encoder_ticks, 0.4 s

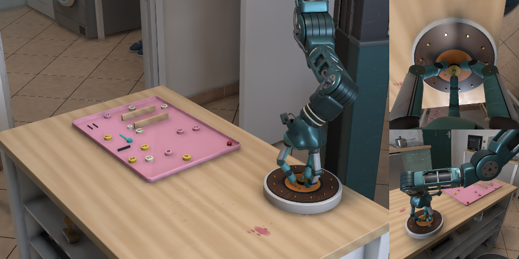R joints -84 34 52 -40 -92 -81, 201 456 46, 0 0 -100, -97 25 0, 31, tips 0 -23 152, 20 12 152, -21 12 153. Torso joints 761. Base. Camera 684 1746 860, -15 -88 -45, -98 18 -2
1096,2430,2643,1598,999,1127,31,0,-23,152,20,12,152,-21,12,153,761,0,0,2048

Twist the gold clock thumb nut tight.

1106,2324,2836,1640,1189,748,34,0,-25,152,22,13,152,-22,12,153,761,0,0,2048
